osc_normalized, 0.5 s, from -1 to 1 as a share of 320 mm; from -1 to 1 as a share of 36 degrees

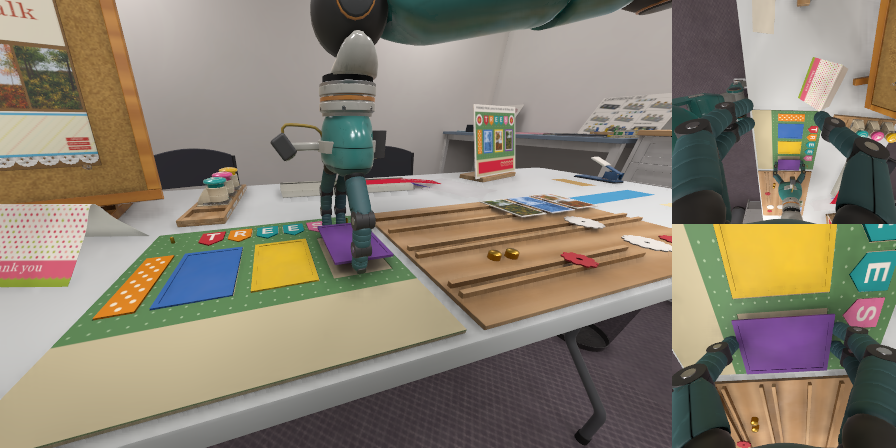R 443 -101 790, 0 0 -100, 100 1 0, 101, tips 0 -59 145, 12 59 147, -12 59 147. L 399 294 1045, 1 0 -100, 100 0 1, 67, tips 0 43 146, 12 -41 146, -12 -41 146. Base. Head -14 24. Camera 183 -23 928, 89 -23 -41, -25 -97 0

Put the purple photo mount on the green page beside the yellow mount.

[-0.003, 0.001, -0.016, 0.000, 0.000, 0.000, -0.37, 0.000, 0.000, 0.000, 0.000, 0.000, 0.000, 0.000, 0.000, 0.000, 0.000, 0.000, 0.000, 0.000, 0.000, 0.000, -0.07, 0.000, 0.000, 0.000, 0.000, 0.000, 0.000, 0.000, 0.000, 0.000, 0.000, 0.000, 0.000, 0.000, 0.000]
